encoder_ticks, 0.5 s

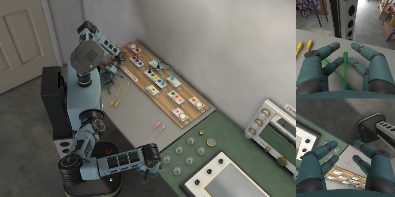R joints 44 122 -32 116 -56 90 30, 310 -439 303, 5 12 -99, -92 40 0, 31, tips 19 -24 131, 19 24 131, -19 24 131, -19 -24 131. L joints 65 95 -112 105 133 -92 -52, 140 333 60, -62 -69 -37, -75 67 0, 22, tips 19 19 131, 19 -19 131, -19 -11 130, -19 11 129. Torso joints 686. Base. Camera 137 -934 1500, 16 60 -79, 98 -17 7
2550,3441,1683,3366,1416,3076,2393,31,19,-24,131,19,24,131,-19,24,131,-19,-24,131,2793,3130,768,3241,3564,1005,1461,22,19,19,131,19,-19,131,-19,-11,130,-19,11,129,686,0,0,2048

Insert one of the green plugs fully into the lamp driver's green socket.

2550,3441,1683,3366,1416,3077,2393,31,19,-24,131,19,24,131,-19,24,130,-19,-24,131,2942,3350,926,3411,3608,905,1713,22,19,19,131,19,-19,131,-19,5,122,-19,-5,122,685,0,0,2048
